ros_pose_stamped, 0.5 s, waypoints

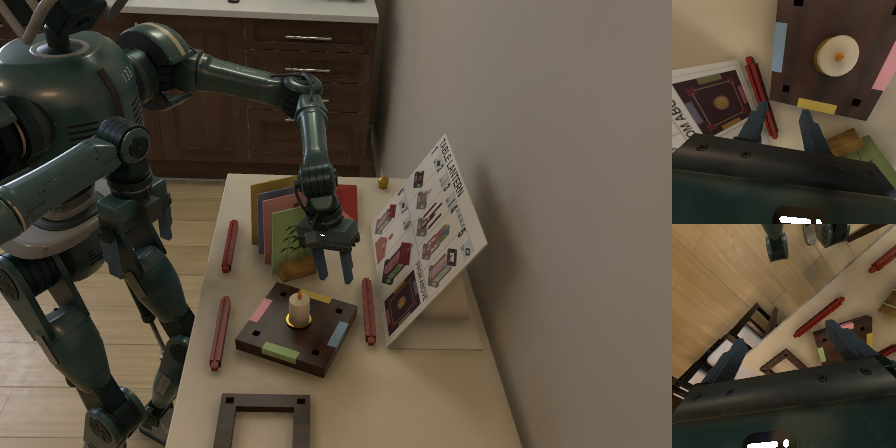R 319 -148 239, 0 0 -100, 0 100 0, 110. L 563 109 110, 23 0 -97, -97 -3 -23, 46. Base. Camera 981 -742 895, -37 73 -57, 88 48 5
right_pose: {position: {x: 0.3195, y: -0.1483, z: 0.2387}, orientation: {x: 0.000, y: -1.000, z: 0.000, w: 0.000}}
right_gripper: {position: 0.1100}
left_pose: {position: {x: 0.5634, y: 0.1087, z: 0.1100}, orientation: {x: -0.713, y: 0.691, z: -0.082, w: 0.082}}
left_gripper: {position: 0.0455}
base: {forward: 0.0000, left: 0.0000, turn_left: 0.000}

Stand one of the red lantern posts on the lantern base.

right_pose: {position: {x: 0.3195, y: -0.1483, z: 0.2389}, orientation: {x: 0.000, y: -1.000, z: 0.000, w: 0.000}}
left_pose: {position: {x: 0.5999, y: 0.1862, z: 0.0803}, orientation: {x: -0.841, y: 0.498, z: -0.188, w: -0.104}}
base: {forward: -0.0001, left: 0.0000, turn_left: 0.000}
